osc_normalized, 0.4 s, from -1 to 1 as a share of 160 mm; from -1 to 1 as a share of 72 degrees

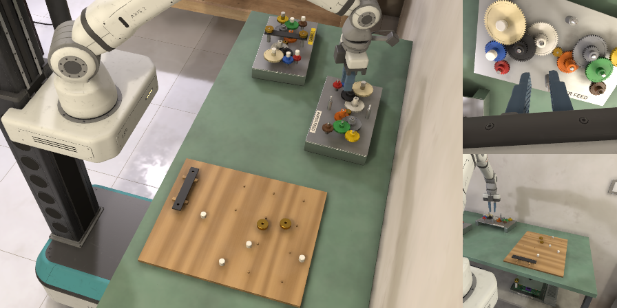R 684 250 976, 0 1 -100, 35 -94 -1, 22. Base. Camera 714 -822 1893, -20 62 -76, 95 31 0

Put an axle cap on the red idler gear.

[0.004, -0.613, -0.025, 0.000, 0.000, 0.000, 0.60, 0.000, 0.000, 0.000]
